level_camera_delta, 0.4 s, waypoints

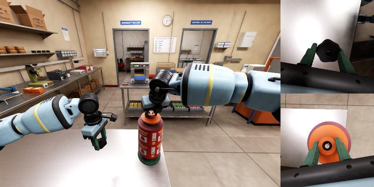R 54 295 420, -10 91 40, 97 0 25, 38. L -186 400 342, 7 100 -2, -21 -1 -98, 50. Base. Camera 591, 0 40 92, 100 0 0

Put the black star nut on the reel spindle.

R500522500500500500462 L525449536502502508490 B500500500
